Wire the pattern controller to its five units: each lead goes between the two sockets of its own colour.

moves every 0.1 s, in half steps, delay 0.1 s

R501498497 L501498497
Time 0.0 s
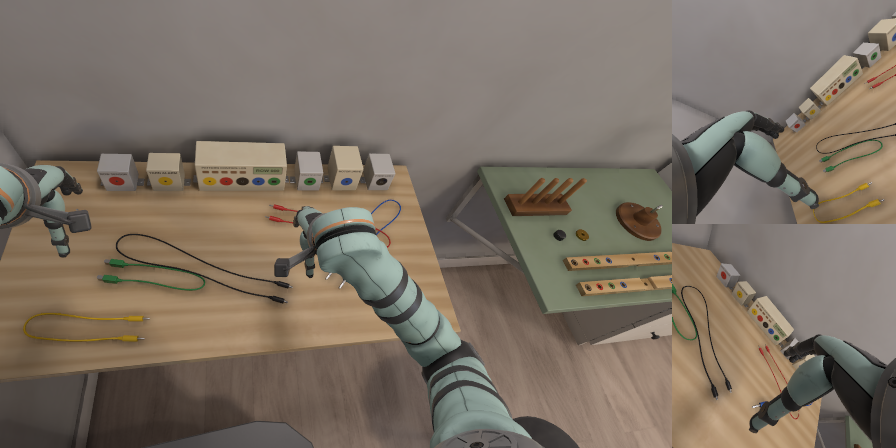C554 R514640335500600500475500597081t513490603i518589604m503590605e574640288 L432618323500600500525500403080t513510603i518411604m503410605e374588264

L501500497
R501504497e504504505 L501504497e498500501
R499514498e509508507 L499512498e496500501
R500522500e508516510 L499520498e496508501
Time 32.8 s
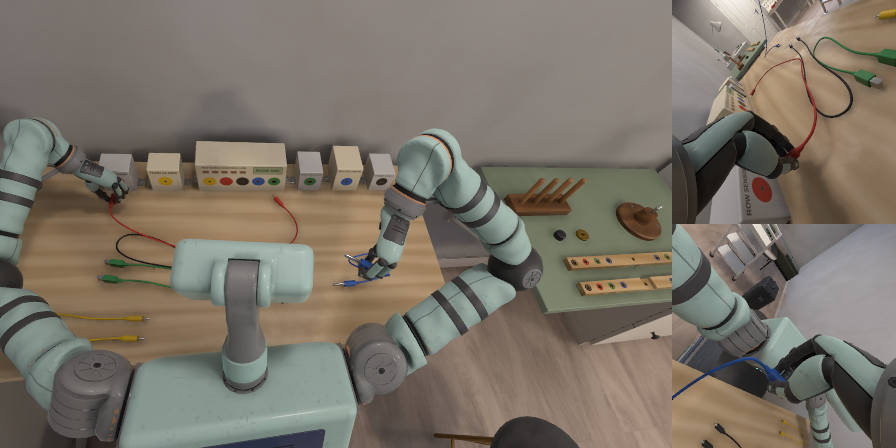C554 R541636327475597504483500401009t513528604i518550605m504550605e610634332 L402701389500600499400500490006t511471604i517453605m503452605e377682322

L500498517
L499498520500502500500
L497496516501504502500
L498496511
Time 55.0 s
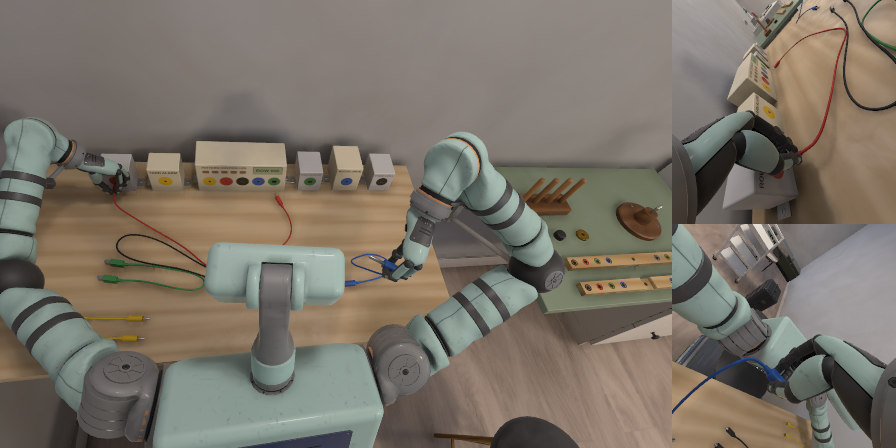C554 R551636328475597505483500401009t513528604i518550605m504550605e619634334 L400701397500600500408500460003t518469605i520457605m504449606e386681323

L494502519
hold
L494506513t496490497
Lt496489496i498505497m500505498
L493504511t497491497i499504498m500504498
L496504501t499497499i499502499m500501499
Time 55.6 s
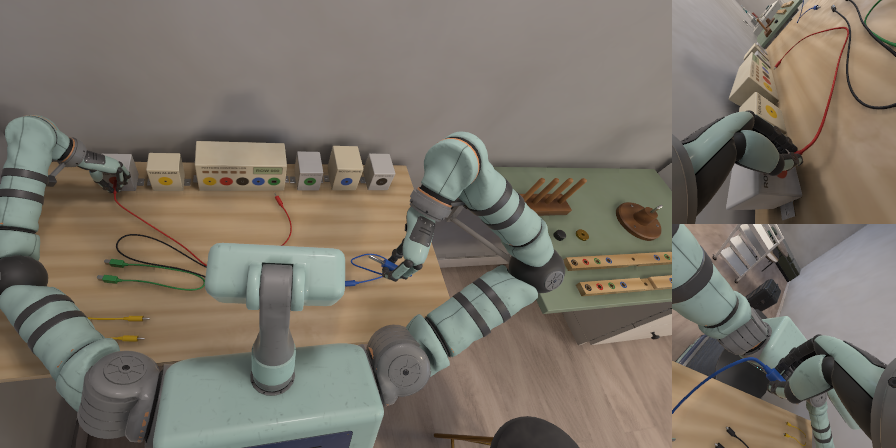C554 R551636328475597505483500402009t513528604i518550605m504550605e619634334 L400700398500600500408500460005t518470605i519456605m504449606e387680325

L498504490t500501500i500500501m500499500
L501500485t500502500i500499500m500499500
L501494485t501502500i500498500m500498500
L502470487t501502500i500498499m500498500
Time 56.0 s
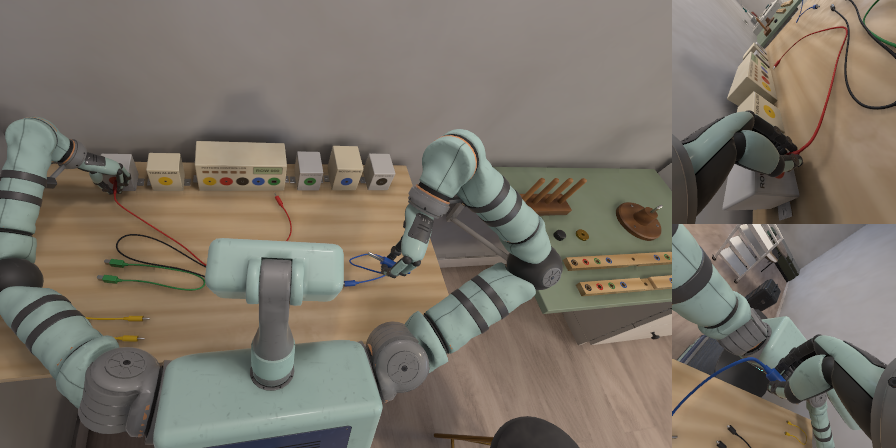C554 R551636330475597504483500402009t513528604i518550605m504550605e619634334 L400701397500600500409500460008t517472605i520454606m504448606e385681322

L503450490500500500500t500505500i500493500m500495500
L508438497t497508500i500487500m500492500
L512434504t496507499i499489500m500495499
L515444505m500499500
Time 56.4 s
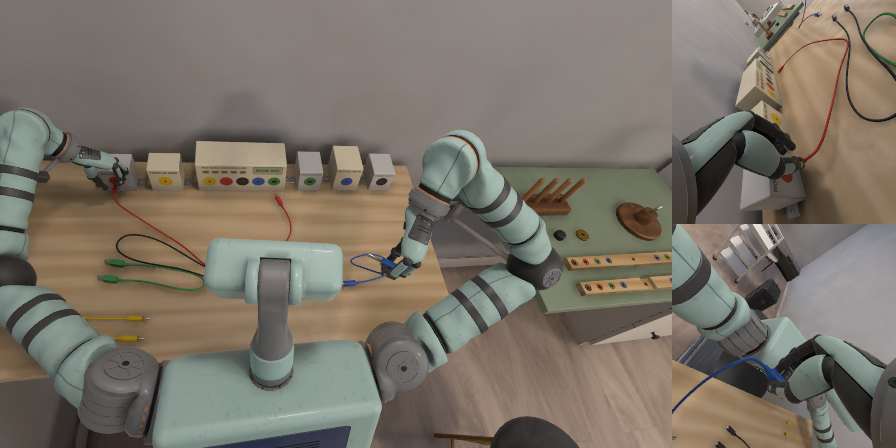C554 R551636328475597504483500402009t513528604i518550605m504550605e620634334 L401692396500600500409500459018t517476605i520448605m504443606e385676322

L511458502t497501500i499498500m500501500
L506474500m500501500
L504486499i499500500
hold
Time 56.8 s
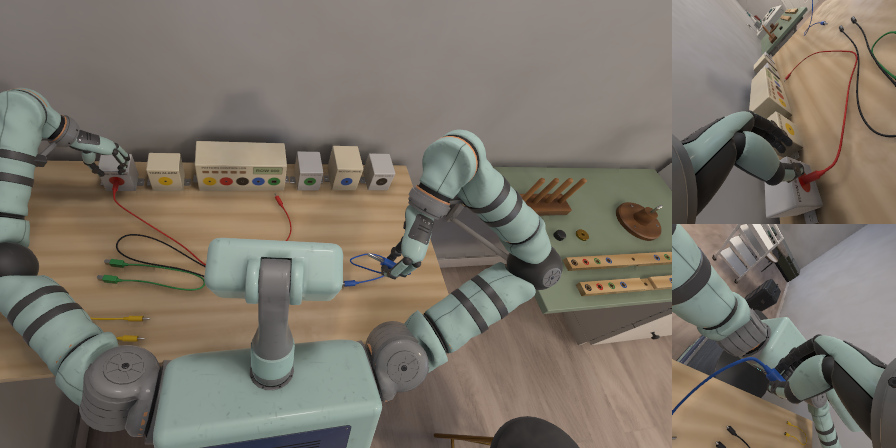C554 R551636329475597504483500401009t513528604i518550605m504550605e620634334 L403683397500600500409500459026t513480605i518441605m504441606e387671325

hold
hold
L515498499
L533500503
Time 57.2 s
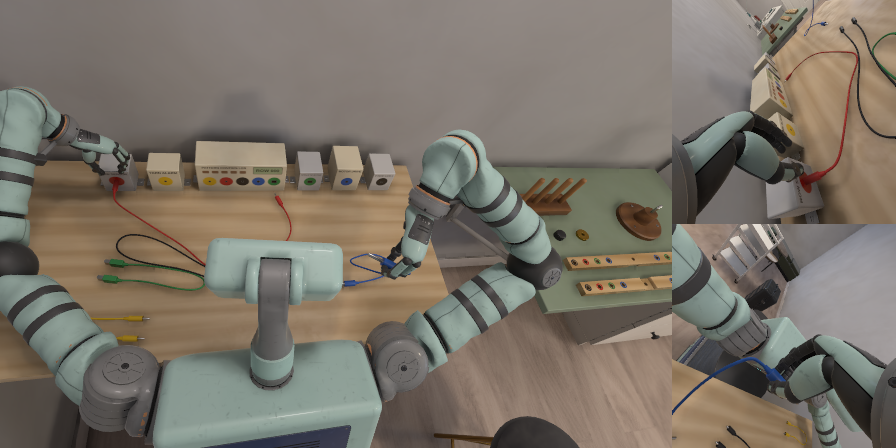C554 R551636329475597504483500402009t513528604i518550605m504550605e620634334 L404683397500600500409500459026t513480605i518441605m504441605e387670325

L558502507500498500500
L578504510500496500500
L589504511500496500500
L594504513502496499500e526522531
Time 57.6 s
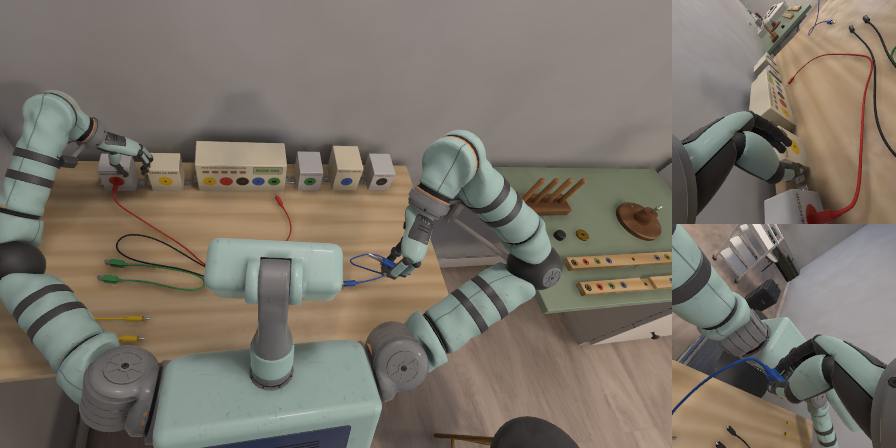C554 R551636329475597504483500402009t513528604i518550605m504550605e620634334 L418684399500600500409500458026t513480605i518441605m504441605e388672327

L596502512501496497500
L596502512499496498500
L594504513500496500500
L594504513502496499500
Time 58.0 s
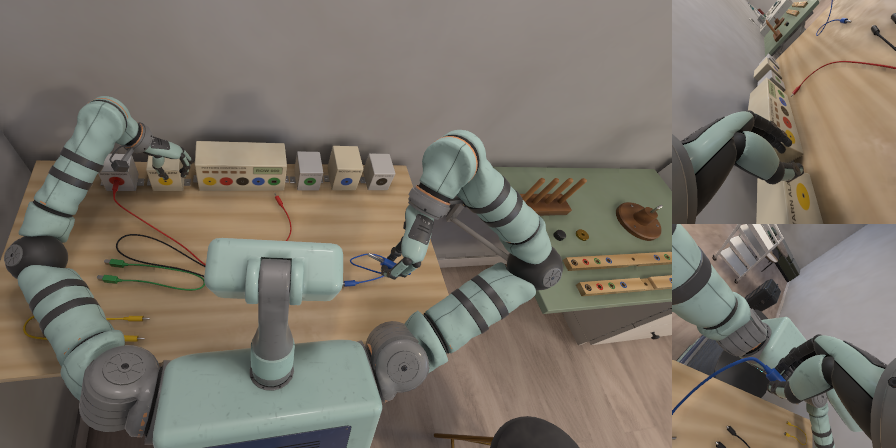C554 R551636329475597504483500401009t513528604i518550605m504550605e620634334 L439685402500600500411500455026t513480605i518441605m504441605e394675333

L595504510502496499500
L595502510502496499500
L594504513499496498500
L594504513499496498500
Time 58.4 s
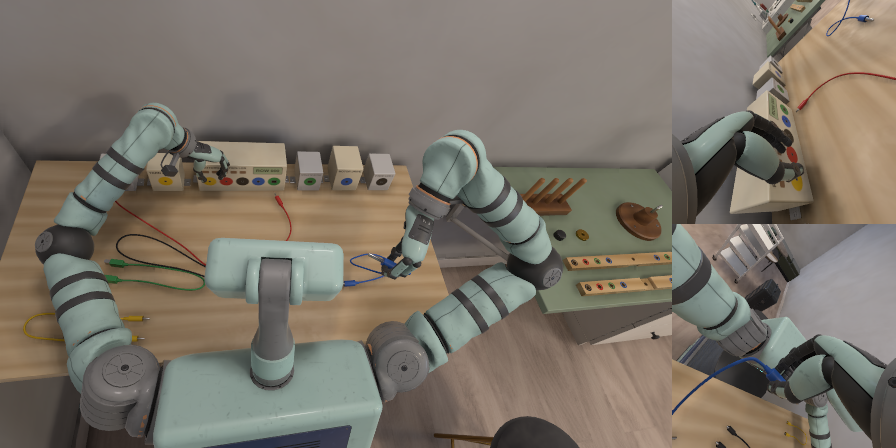C554 R551636329475597504483500402009t513528604i518550605m504550605e620634334 L460687405500600500412500452026t513480605i518441605m504441605e403676341

L594506513502494499500
L591506512
L591506512502496499500
L589508512
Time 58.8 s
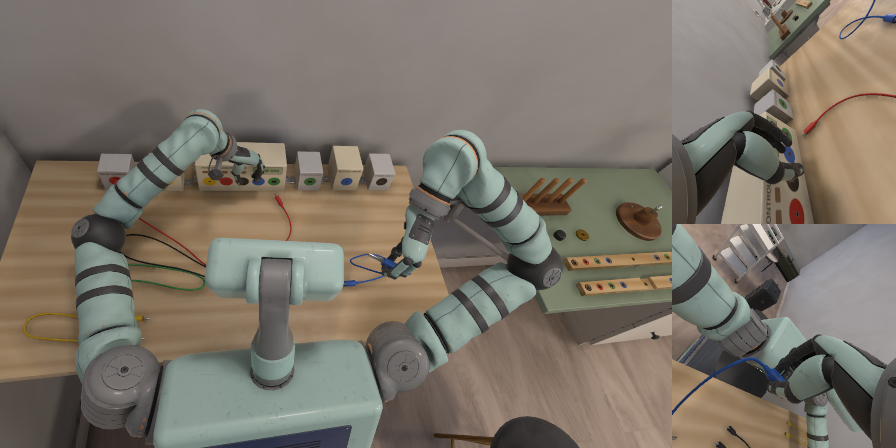C554 R551636329475597504483500402009t513528604i518550605m504550605e620634334 L482689409500600500414500449026t513480605i518441605m504441605e415676348

L580510509501496497500
L564508507
L542506504
L524502502
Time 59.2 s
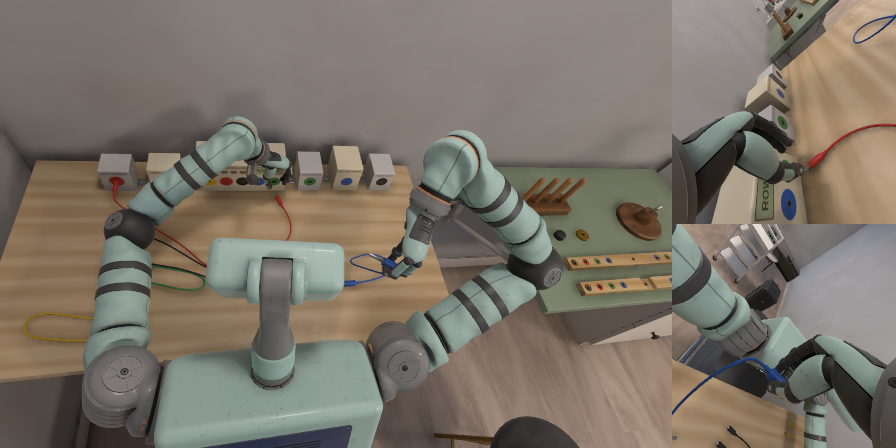C554 R551636329475597504483500402009t513528604i518550605m504550605e620634334 L498691411500600500415500447026t513480605i518441605m504441605e428676353

L510498498
hold
hold
hold
hold
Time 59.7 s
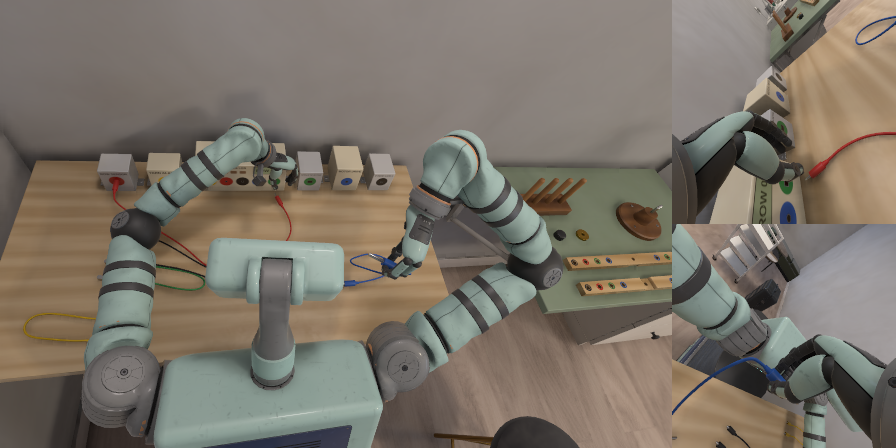C554 R551636329475597504483500402009t513528604i518550605m504550605e620634334 L501692411501600500415501447026t513480605i518441605m504441605e431676354

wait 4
L497498497
hold
L497496497
hold
hold
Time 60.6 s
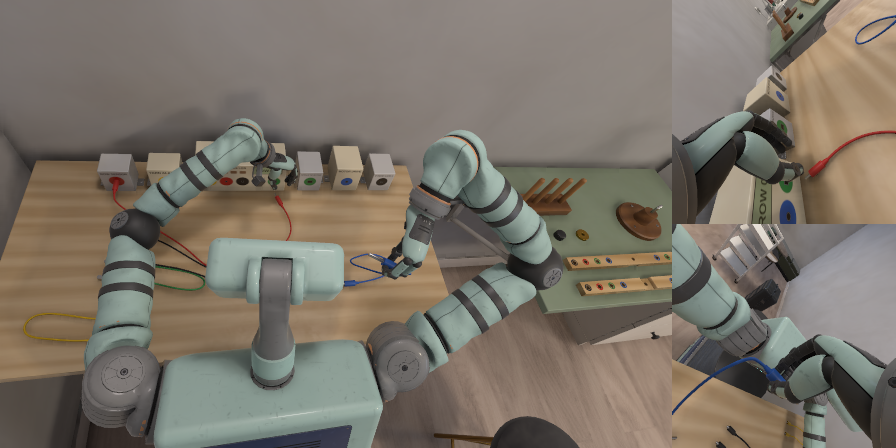C554 R551636329475597504483500402009t513528604i518550605m504550605e620634334 L500692411501600500415501447026t513480605i518441605m504441605e431676354

L499510498
L497526499
L497540497499502503500
L497546497
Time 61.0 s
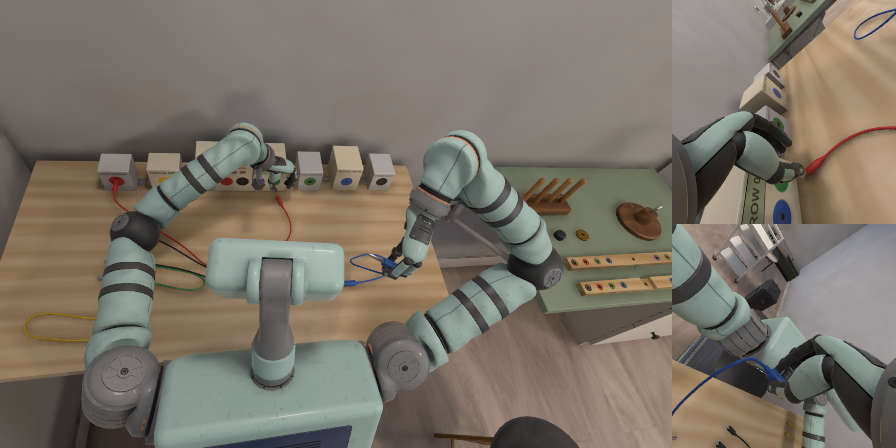C554 R551636329475597504483500402009t513528604i518550605m504550605e620634334 L500696411500600500415500447026t513480605i518441605m504441605e430678353

L497546497
L497542497
L497532497
L499522498
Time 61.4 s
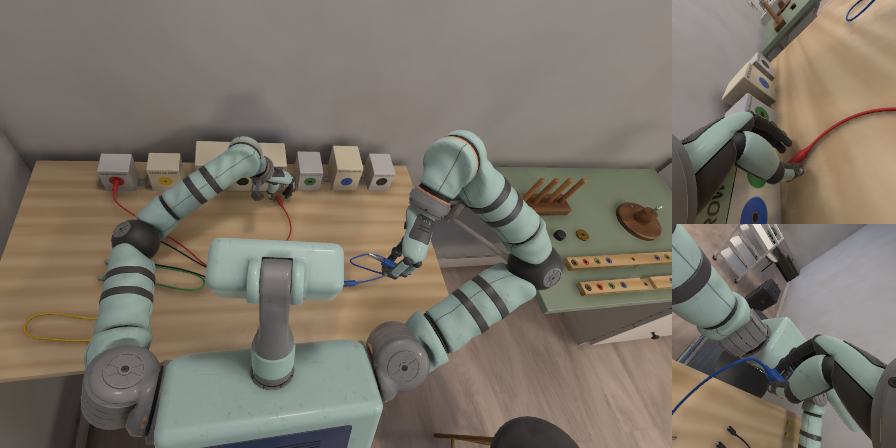C554 R551636329475597504483500402009t513528604i518550605m504550605e620634334 L500707411499600500415499448026t513480605i518441605m504441605e429684352

L499514498
L499506496
hold
hold
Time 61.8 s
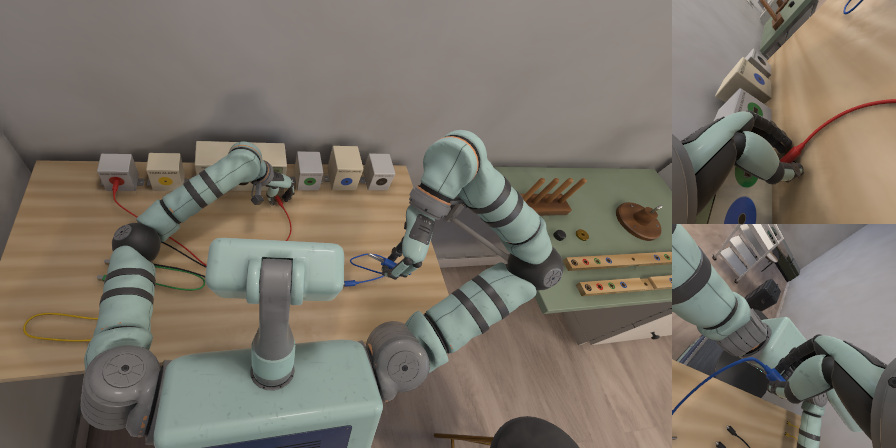C554 R551636329475597504483500402009t513528604i518550605m504550605e620634334 L500710411499600500415499448025t512480605i518441605m504442605e429687352

hold
Lt500494500i500505500m500505500
L498498494
Li500505500m500505500
Lt501493500i500505500m500505500
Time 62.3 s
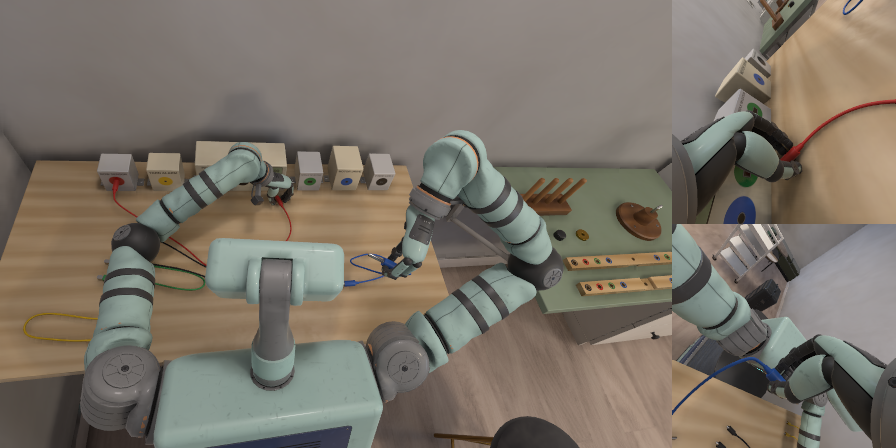C554 R551636329475597504483500402009t513528604i518550605m504550605e620634334 L500710411499600500415499448018t512477605i517445605m504446605e429687352

Lt501493500i500505500m500505500
Lt501493499i500505500m500505500
Lt500492499i500506500m500506500
Lt500496499i500503500m500501500
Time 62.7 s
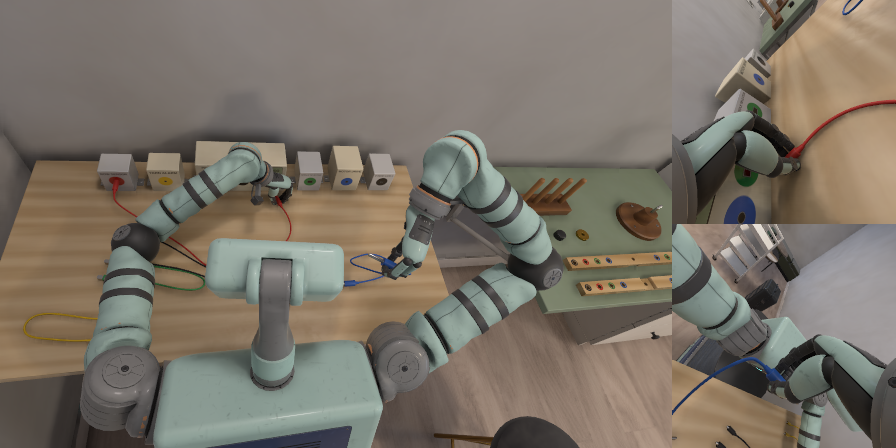C554 R551636329475597504483500402009t513528604i518550605m504550605e620634334 L500710411499600500415499448010t512473605i518450606m504450606e429687352

Lt501488496i500506497m500503498
Lt502479492i499511495m500506497
Lt503472488i499515493m500508496
Lt503474488
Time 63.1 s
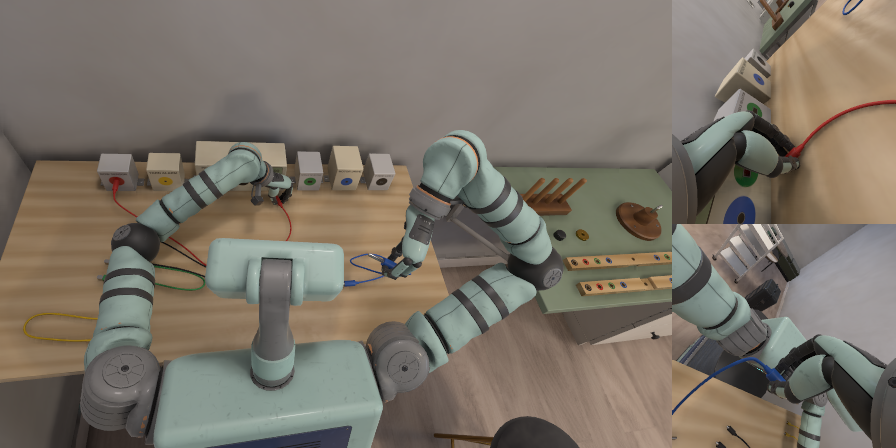C554 R551636329475597504483500402009t513528604i518550605m504550605e620634334 L500710411499600500415499448007t512471605i517451605m503451606e429687352

Li499516493m501509496
L499498498t503475489
hold
L497490497
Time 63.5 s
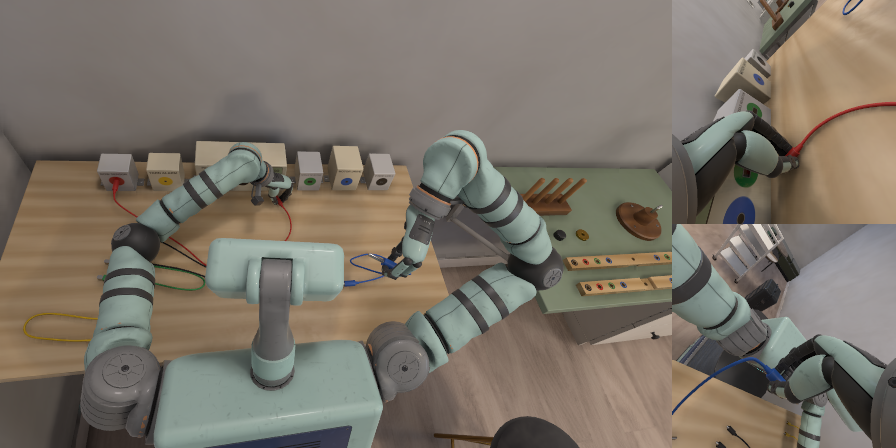C554 R551636329475597504483500402009t513528604i518550605m504550605e620634334 L500710411499600500415499448006t512470605i514451605m504452605e429687352

L496478495
L491458493500502500500
L483442487500506500500
L466434476500512500500
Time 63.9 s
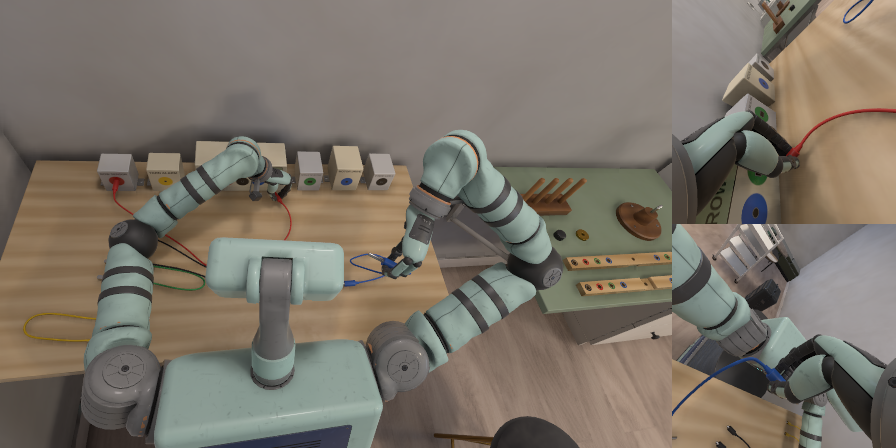C554 R551636329475597504483500402009t513528604i518550605m504550605e620634334 L498704410499600500414499449006t513470605i514452605m504452605e428684352

L447434466500520500500e465480491
L431446457499526498500
L419466453497530499500
L410490456498532501500t501475489i503517493
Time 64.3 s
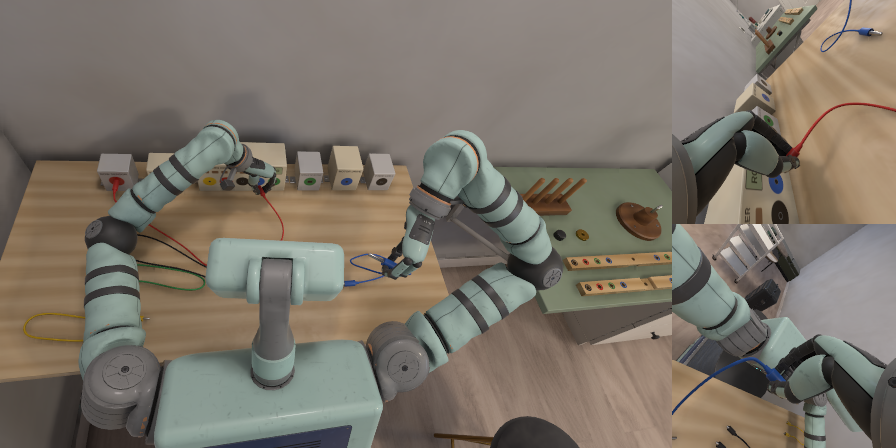C554 R551636329475597504483500402009t513528604i518550605m504550605e620634334 L486691402500600500407500463006t513470605i514452605m504452605e420679350

L411512464498532501500
L429530485498524501500
L448540504498514501500
L470534511498506501500
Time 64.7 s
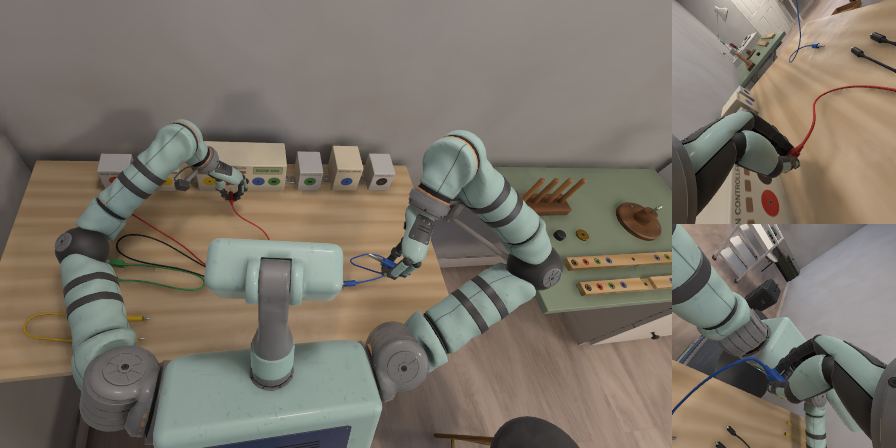C554 R551636329475597504483500402009t513528604i518550605m504550605e620634334 L469696398500600500401500483006t512470605i516452605m504452605e408682344

L489520510
L498508505
Rt502523491m499492497
hold
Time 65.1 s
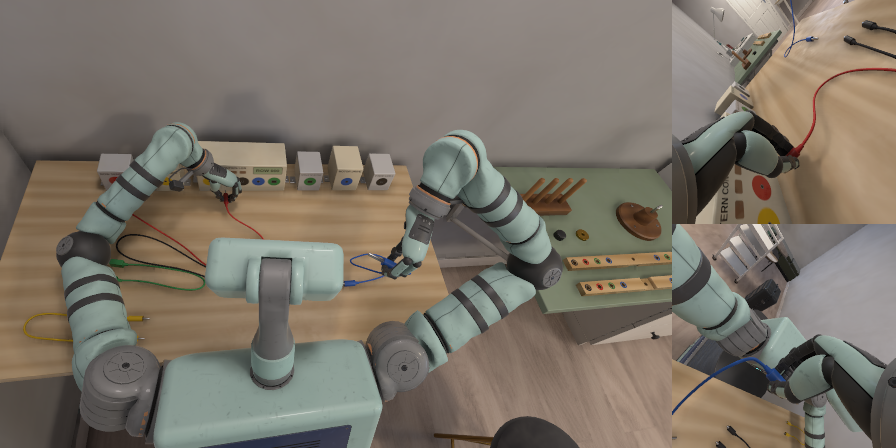C554 R551636329475597504483500402009t513528604i518550605m504550605e620634334 L466700400500600499401499484006t512470605i516452605m504452605e408685343

hold
hold
Rm501493497
hold
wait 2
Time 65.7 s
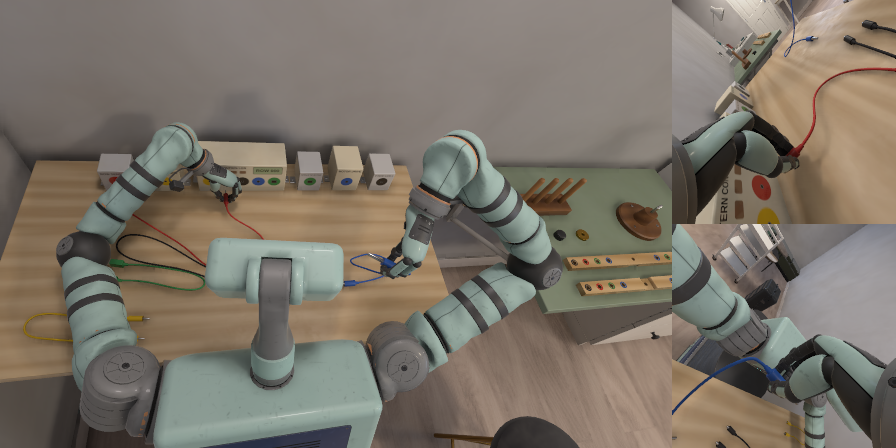C554 R551636329475597504483500402009t513529605i518550605m502550606e620634334 L466700400499600499401499484006t512470605i516452605m504452605e408685343

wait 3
L500498506502502499500
L498500513502504499500
L496500518500506500500
L495498521500506500500
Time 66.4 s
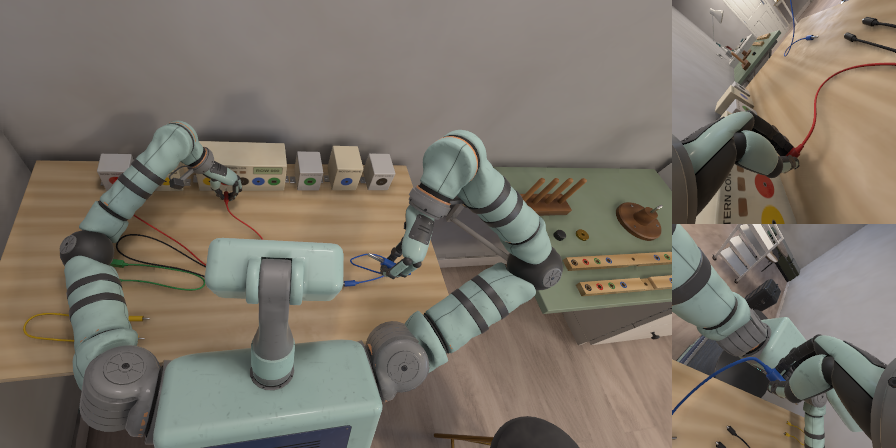C554 R551636329475597504483500402009t513529605i518550605m502550606e620634334 L466701402500600499401500486006t512470605i516452605m504452605e409685344

L496496518502504499500
L498498513502504499500
L499496509
L498496507
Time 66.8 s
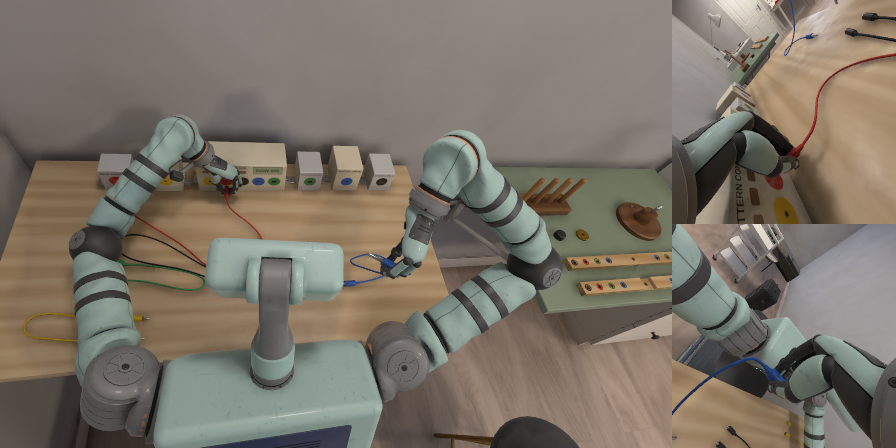C554 R551636329475597504483500402009t513529605i518550605m502550606e620634334 L466701406500600500400500490006t512470605i516452605m504452605e412684346

L498498505
L498498505
L498496505
L499496503500502500500
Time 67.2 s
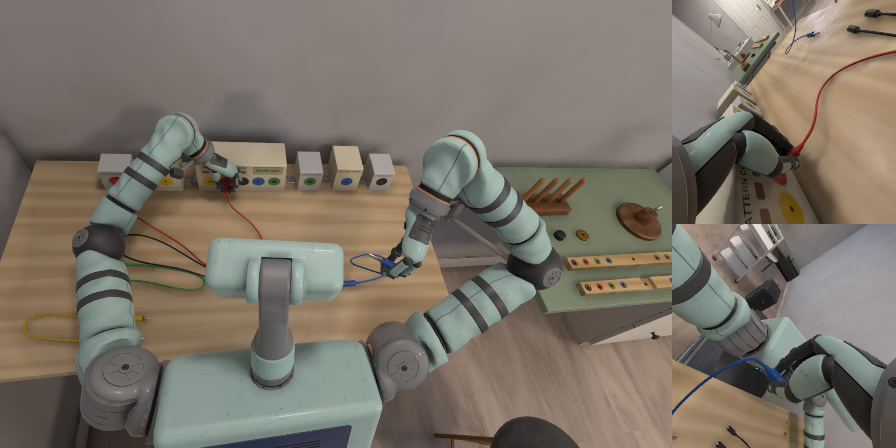C554 R551636329475597504483500402009t513529605i518550605m502550606e620634334 L465701408500600500401500490006t512470605i516452605m504452605e414683347

Lt500475490i501516493
L498498501
hold
Rt501522490 Lt499474488i496510495
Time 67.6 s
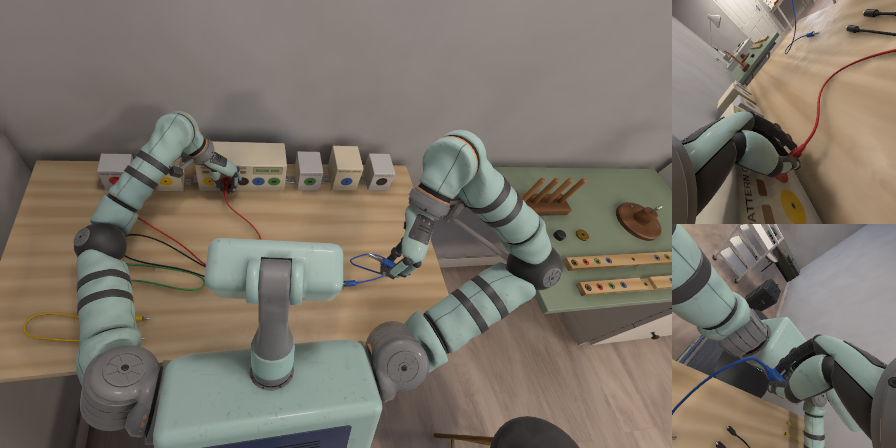C554 R551636329475597504483500402009t513529605i518550605m502550606e620634334 L465701409500600500400500491006t513472605i522454605m504453605e415683347

Li496508497m500506497
hold
L501498502500504500500t500474488i498513494
L499498503500508500500
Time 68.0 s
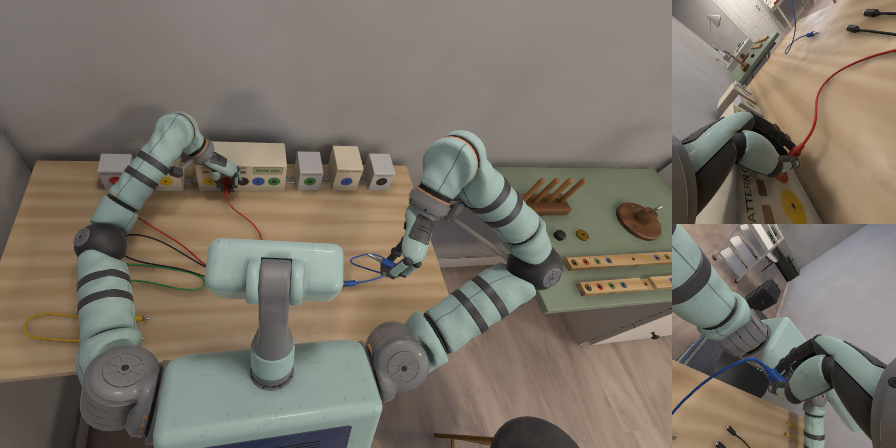C554 R551636329475597504483500402009t512529604i518550605m502550606e620634334 L465701409500600500400500491006t513470605i519451606m504452605e415683347

L499498504502508499500t499476489i497515493m500508496
L499498504502508499500
L501498504500506500500
L501498502500504500500i500517492
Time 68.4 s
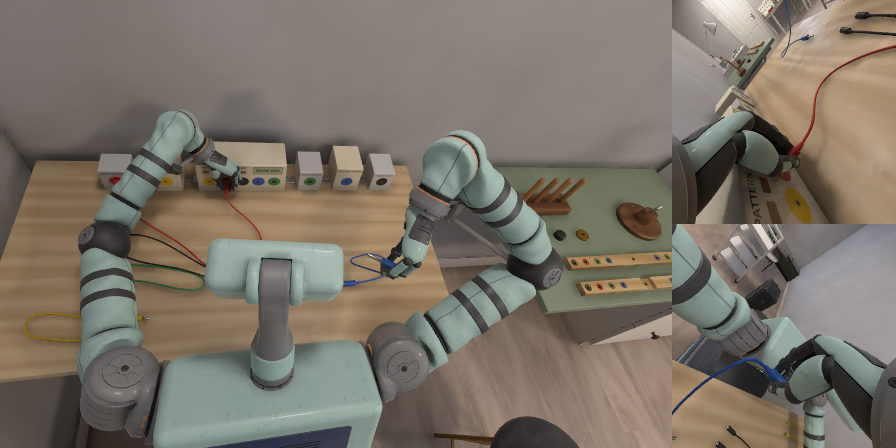C554 R551636329475597504483500402009t512529604i518550605m502550606e620634334 L465701410500600500400500497006t514470605i516451605m504452605e416682348

Rt502522491m501492496 L498498501
Li502518492
Lt498476490i503519492
hold
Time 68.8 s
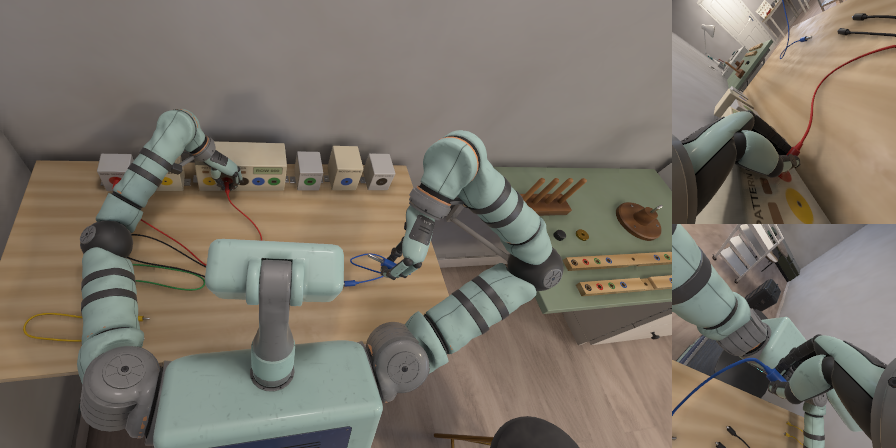C554 R551636329475597504483500402009t512529604i518550605m502550605e620634334 L465701410500600500400500498005t514470605i514451605m504453605e417682349

Lt497482493i502515494m500505498
Lt499493498i498505498m500501499
Lt500499500i496499500m500499500
Lt500500499i498498500m500498500
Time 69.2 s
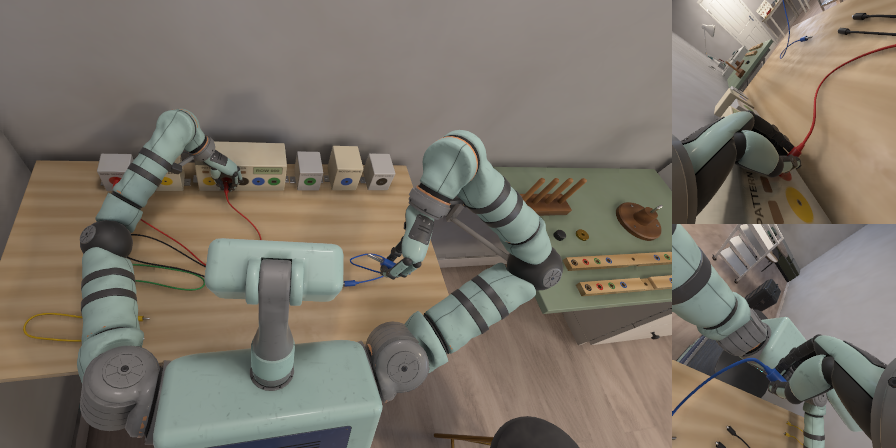C554 R551636329475597504483500402009t512529604i518550605m502550605e619634334 L465701410500600500400500498007t514472605i516451605m504452605e417682349

Lt499501499i498498499m500498500
Lt499501499i498497499m500497500
Lt499506500i498494500m500495500
Lt498506500i501495501m500495501
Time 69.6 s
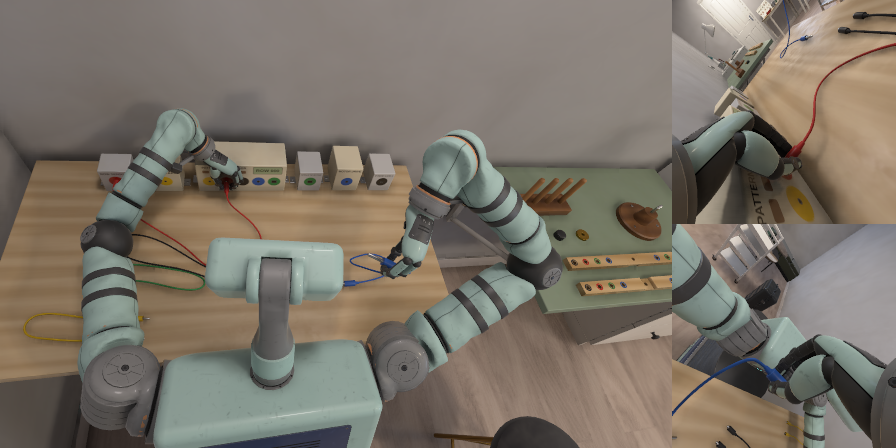C554 R551636329475597504483500402009t512529604i518550605m502550605e620634334 L465701410500600500400500498012t515474605i514448604m504449605e417682349

Lt498504500i503497501
Lt499500499m500498500
Lt500499500i503500500
L500498494500492500500t500499500
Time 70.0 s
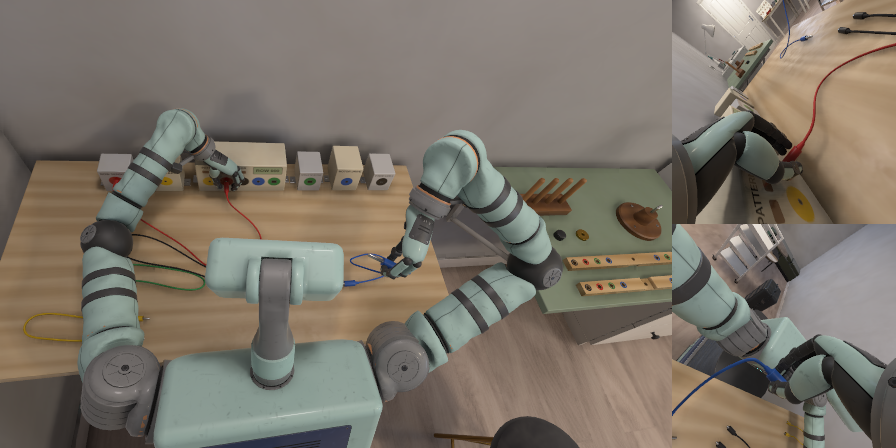C554 R551636329475597504483500402009t512529604i518550605m502550605e620634334 L465701410500600500400500498020t513478604i516445605m504445605e417682349

L500498489500480500500
L499498485500468500500
L500498483500460500500
L500498483499460498500
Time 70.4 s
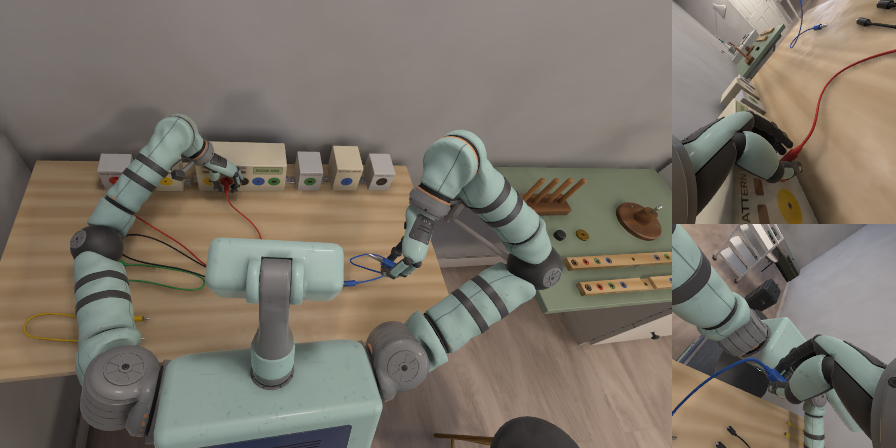C554 R551636329475597504483500402009t512529604i518550605m502550605e620634334 L465701408500600500402500480020t513477605i518445605m503445605e413684346

L501498485501466497500
L501496491502480499500
L499496496500494500500
L499498498
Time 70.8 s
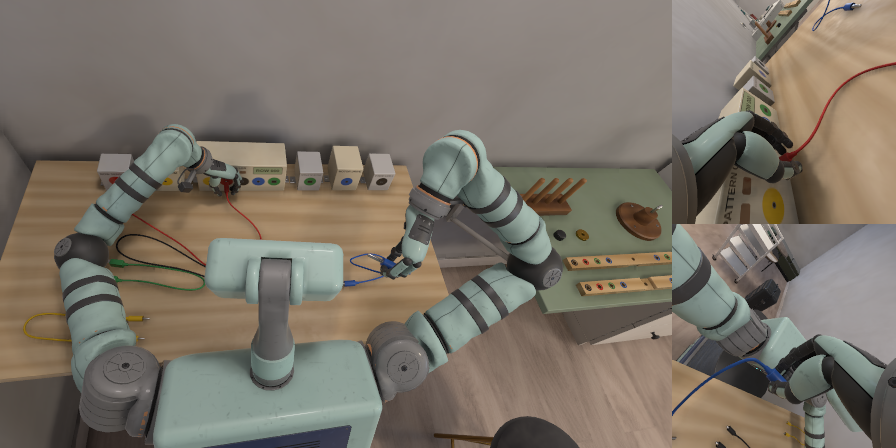C554 R551636329475597504483500402009t512529604i518550605m502550605e620634334 L465701406500600501408501460020t513477605i518445605m503445605e407686342

hold
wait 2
Lt500495500i500505500m500504500
hold
Lt500495500i500505500m500504500
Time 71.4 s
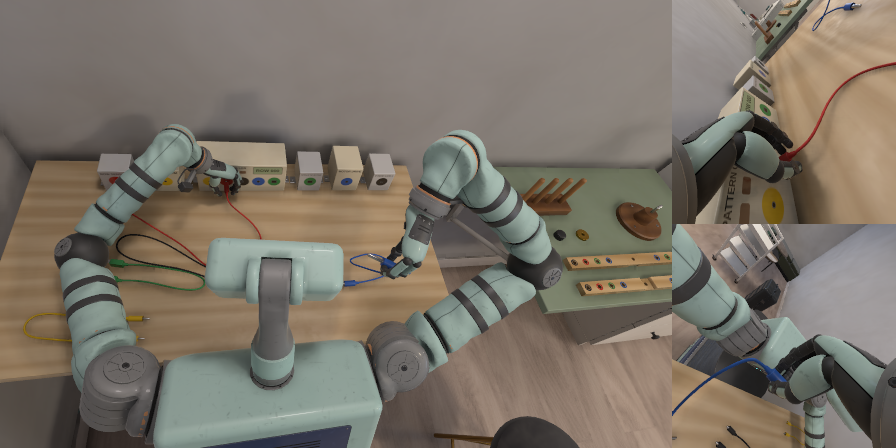C554 R551636329475597504483500402009t512529604i518550605m502550605e620634334 L465702406501600500408501460018t513476605i518445605m503445605e407686342

Lt500495500i500505500m500499500
Lt500496500i500505500
Lt500495500i500505500
Li500506500
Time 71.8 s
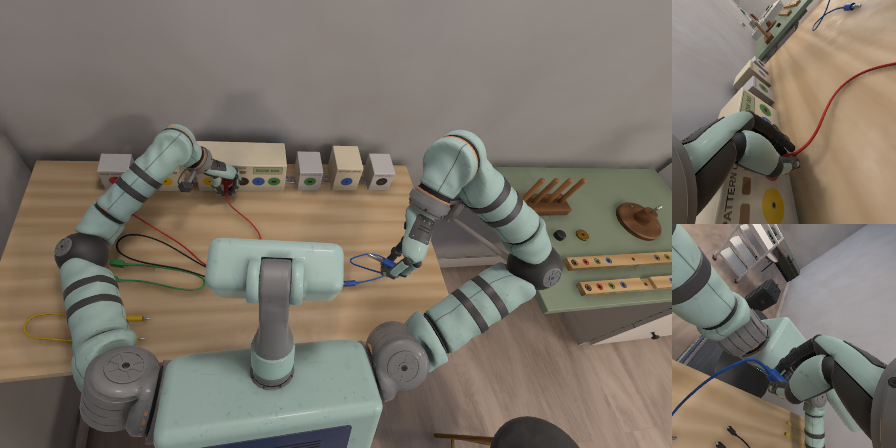C554 R551636329475597504483500402009t512529604i518550605m502550605e620634334 L465701406500600500408501460009t513471605i518452606m503446605e407686342

Lt500496499i500503499m500501500
Lt501489496i499507497m500504499
Lt502482492i499512493m500506497
Lt502477490i499515492m500509497
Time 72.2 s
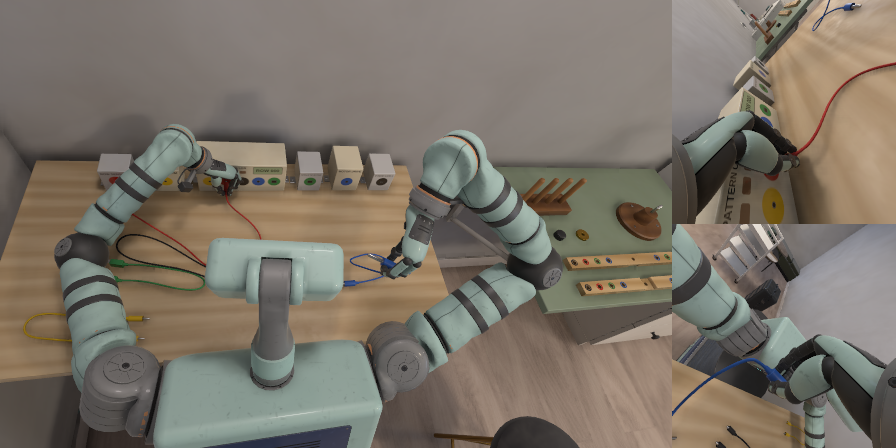C554 R551636329475597504483500402009t512529604i518550605m502550605e620634334 L465701406501600500408501460006t513469605i518455606m503447605e407685342

Rt502521491m501491496 Lt502478491i499515493
L497496503
L495496508i503515494
L494498513
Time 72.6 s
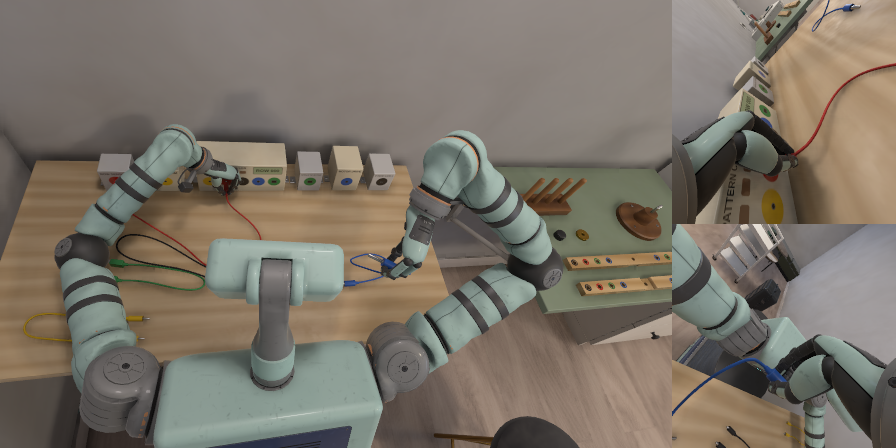C554 R551636328475597504483500402009t512529604i518550605m503550605e620634334 L466701406501600500408501461004t512469605i514455605m503449605e407686342

L493498517
L492498520
L490500520
L490502519
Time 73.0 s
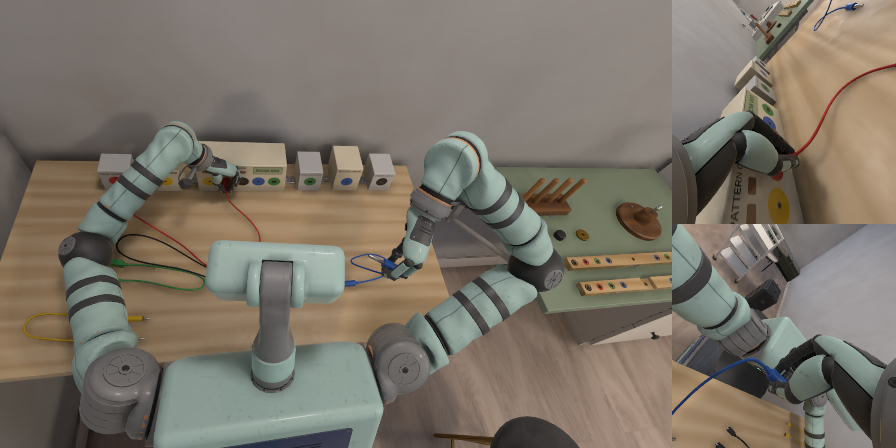C554 R551636328475597504483500402009t512529604i518550605m503550605e619634334 L466701408501600500408501461004t513469605i515456605m503450605e409685344

L490502520
L488502521
L488502521
hold
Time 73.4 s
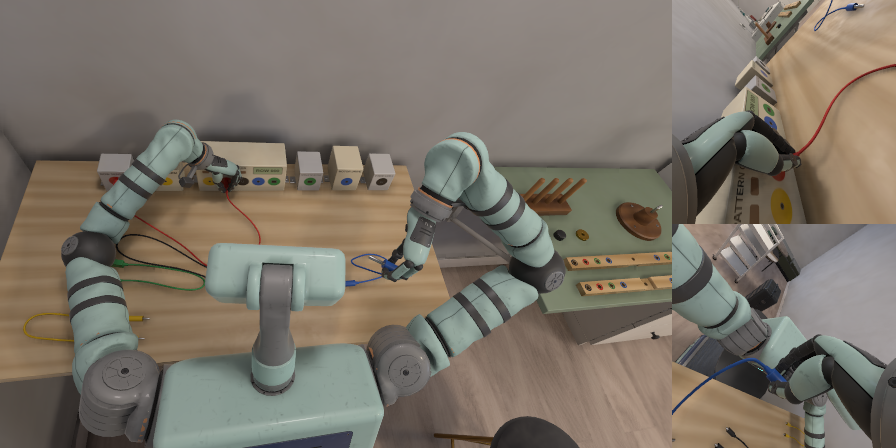C554 R551636328475597505483500402009t512529604i518550605m503550605e619634334 L466701409501600500408501461004t515470605i515457605m503451604e410685344

hold
L489502506t500478491i501511494m500504498
L492502495t499490496i501501498m500498500
L495500491t499505499i502490500m500493501
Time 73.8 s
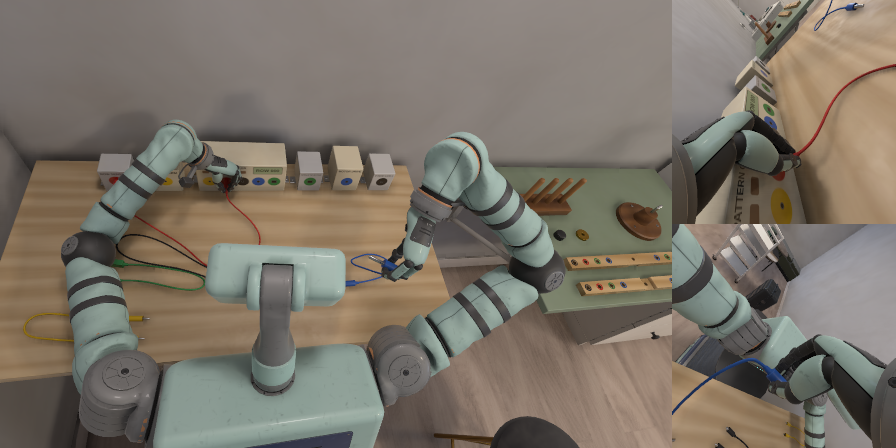C554 R551636328475597504483500402009t512529604i518550605m503550605e619634334 L465701408501600500408501461004t514470605i515456605m503450604e409685344

L498492488500498500500t498510500i501486501m500492501
L500472489t498512500i501486501m500493501
L502450493t499508500i501491500m500496500
L508436497t500503500i501498500m500499500
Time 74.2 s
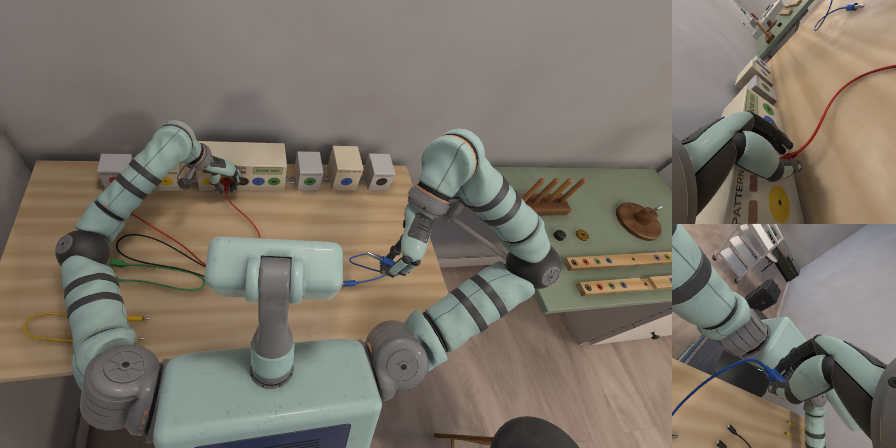C554 R551636329475597504483500402009t512529604i518550605m503550605e619634334 L465699407500600500408500460022t513477605i517443606m503442606e407684343

L511434502
L512444504i500501500
L510458503
L506474500
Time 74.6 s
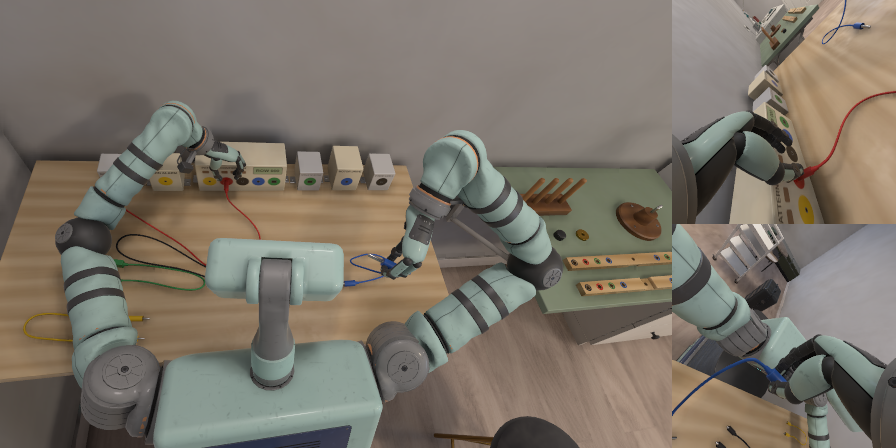C554 R551636329475597504483500401009t512529604i518550605m503550605e620634334 L467686408500600500408500460026t513480605i518441606m503441606e410675346

L501486497
L499494498
hold
hold
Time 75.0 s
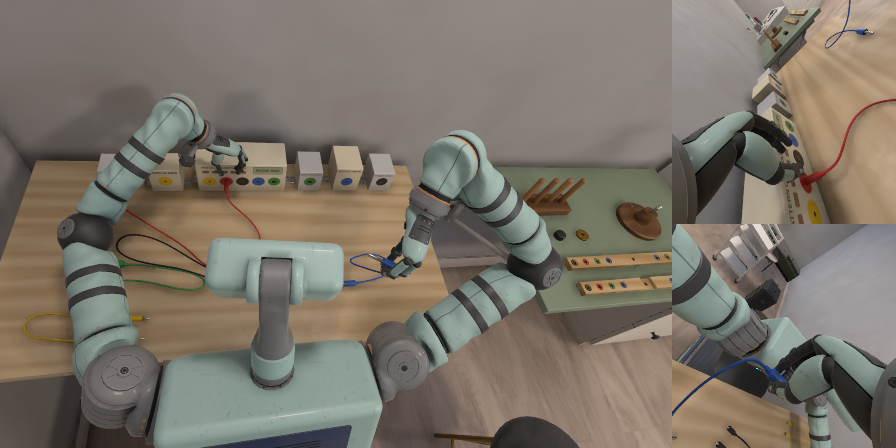C554 R551636329475597504483500402009t512529604i518550605m503550605e620634334 L468683408500600500408500460026t513480605i518441605m503441606e411672346

R491498505 L491496486500494500500
R480502516 L477492472500486500500
R463506533499504498500 L458488454500474500500e447508464
R449512548501512497500 L443482437500462500500
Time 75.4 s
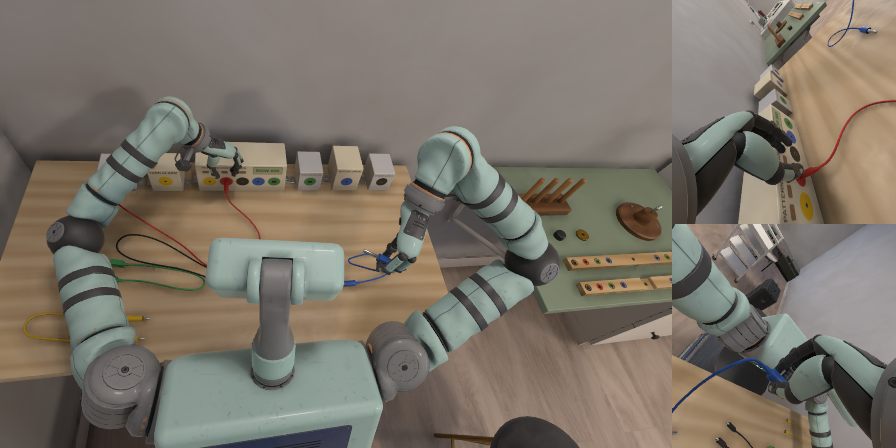C554 R548637332475597504482500402009t512529604i518550605m503550605e618633335 L465682404500600500412500453026t513480605i518441605m503441606e407673344

R436520557501520496500 L437482431500454500500
R429528564501526496500 L438482427498452501500
R429534564501532496500 L438480429497452499500
R433538562498536494500e461496533 L441480430499452498500
